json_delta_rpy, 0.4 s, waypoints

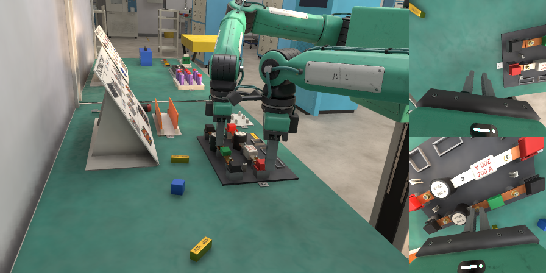R 606 -3 855, 0 0 -100, 23 97 0, 9. L 561 245 904, 0 0 -100, -36 -93 0, 18. Base. Camera 862 861 1229, -22 -90 -38, -97 22 4

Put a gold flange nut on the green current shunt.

{"right": {"position": {"x": -3.8, "y": -2.9, "z": -1.0}, "rotation": {"roll": -0.3, "pitch": 0.1, "yaw": -49.9}, "grip": 0.00}, "left": {"position": {"x": -0.1, "y": 0.0, "z": 0.1}, "rotation": {"roll": -0.6, "pitch": -0.4, "yaw": 0.2}}, "base": {"forward": -0.4, "left": 0.0, "turn_left": 0.0}}
